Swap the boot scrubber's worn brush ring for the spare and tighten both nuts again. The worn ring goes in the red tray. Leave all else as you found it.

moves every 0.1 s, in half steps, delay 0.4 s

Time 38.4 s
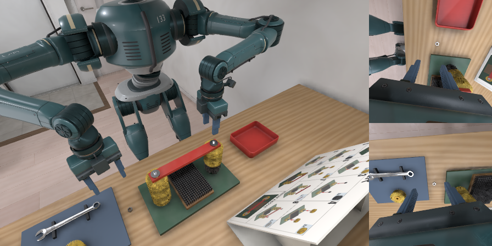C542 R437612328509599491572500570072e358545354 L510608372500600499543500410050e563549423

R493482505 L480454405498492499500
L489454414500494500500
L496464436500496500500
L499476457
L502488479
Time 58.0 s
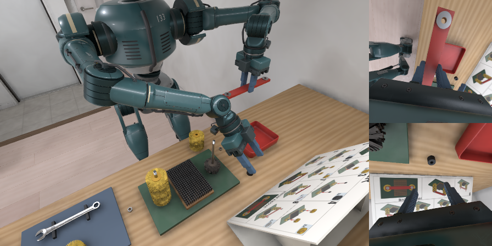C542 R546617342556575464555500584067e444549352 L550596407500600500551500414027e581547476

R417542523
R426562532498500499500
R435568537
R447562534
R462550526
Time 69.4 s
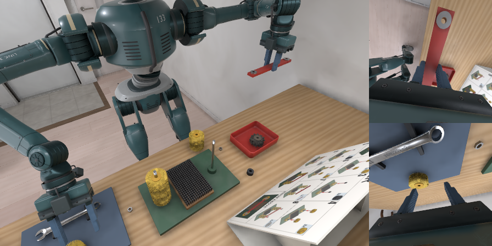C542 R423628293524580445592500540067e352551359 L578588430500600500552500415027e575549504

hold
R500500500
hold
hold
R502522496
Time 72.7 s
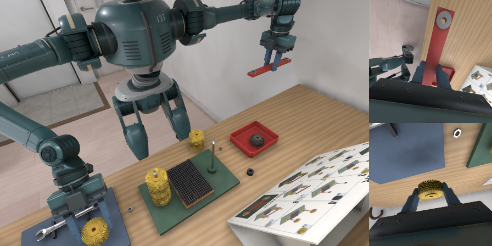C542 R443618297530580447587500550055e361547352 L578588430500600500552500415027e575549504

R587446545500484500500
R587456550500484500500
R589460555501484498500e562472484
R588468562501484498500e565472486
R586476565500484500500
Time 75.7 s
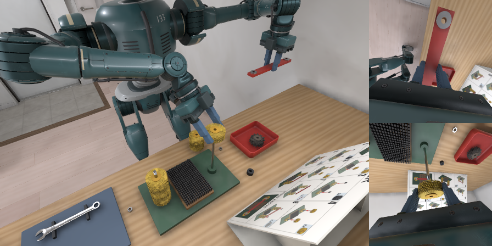C542 R515596350550580467555500584055e418532344 L578588430500600500552500415027e575549504

R498510499
R500510500
R500510500
R500508500
R500504500
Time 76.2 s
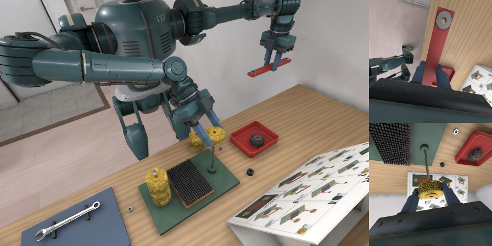C542 R514599350551580467555500584055e418534344 L578588430500600500552500415027e575549504

hold
hold
R500516500
R500534500
R500552500
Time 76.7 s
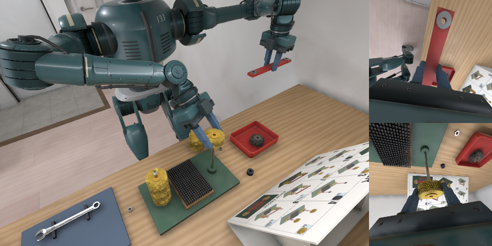C542 R514601350550580467555500584055e418535344 L578588430500600500552500415027e575549504

R500562500
R498568499
R498568499
R500568500
R499566502
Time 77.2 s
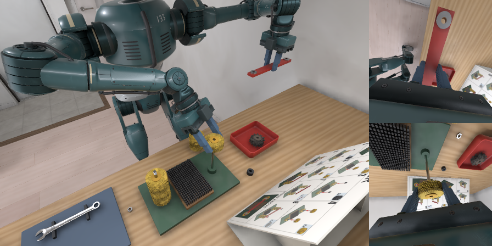C542 R515609350550580467555500584055e420541343 L578588430500600500552500415027e575549504

R498560499
R498550499498498499500
R500534500
R500522500
R500510500
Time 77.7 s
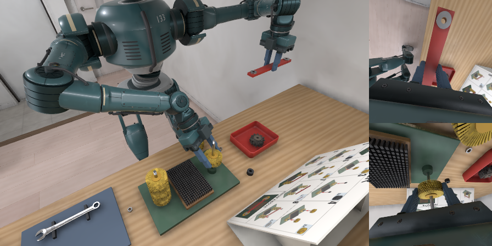C542 R514627350550580467555500584055e422553343 L578588430500600500552500415027e575549504

hold
hold
R500502500502502501512
hold
R500502500499500502500
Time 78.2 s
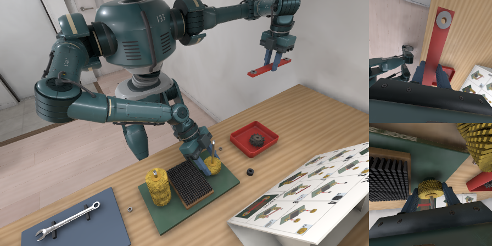C542 R515633350551579467554500584055e423556343 L578588430500600500552500415027e575549504

hold
R500488500
R500466500
R508442493501500498473
R519424480
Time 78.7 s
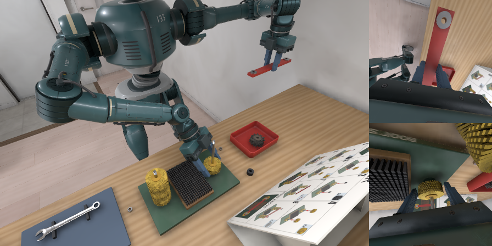C542 R515633350550580467555500584067e423556343 L578588430500600500552500415027e575549504

R534414468
R548416461498500499500
R565428463
R580446470497500496500
R592470481496500494500
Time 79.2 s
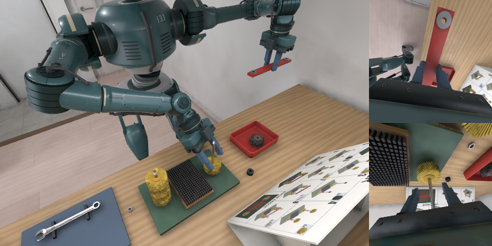C542 R518618346551580467555500584048e423546343 L578588430500600500552500415027e575549504

R597500493496500494500
R584534506496500496500
R562566520496500496500
R533588528
R514594529499500497500
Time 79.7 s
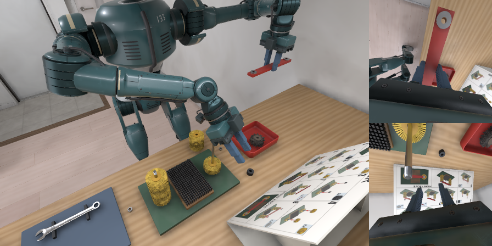C542 R539607339553577466555500584040e438544349 L578588430500600500552500415027e575549504

R504584529499500497500
R499564524
R497538514
R497516505
hold
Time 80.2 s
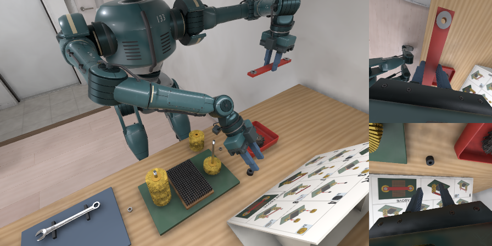C542 R548626345555576464555500584040e448555355 L578588430500600500552500415027e575549504

hold
R500500500
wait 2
R499518502
R499534502
R498542504
R499536502
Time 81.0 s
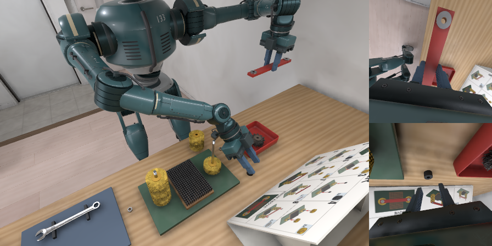C542 R548632348555575464555500584040e449561357 L578588430500600500552500415027e575549504

R500522500
hold
R500500500
R499500502500500500460
hold
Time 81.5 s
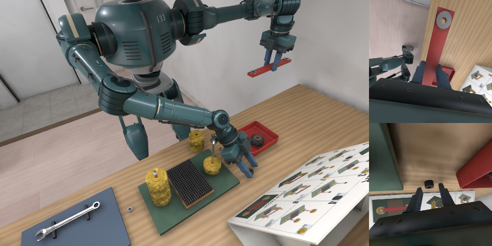C542 R548641348555575464555500584040e450566359 L578588430500600500552500415027e575549504

hold
hold
hold
hold
hold
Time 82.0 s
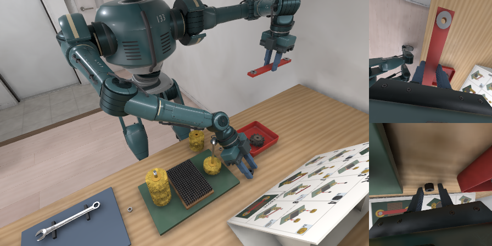C542 R548641348555575464555500584032e450566359 L578588430500600500552500415027e575549504

hold
R499478497
R496452494
R494424486
R491406482
R490396479
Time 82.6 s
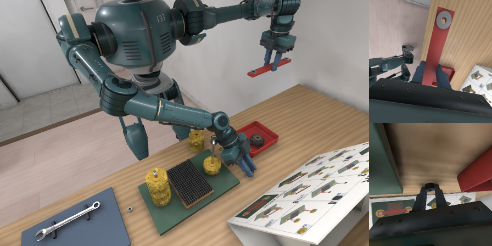C542 R548639348555575464555500584021e450565358 L578588430500600500552500415027e575549504

R486396479
R472400484
R455406491
R433426505e435436474
R416446516
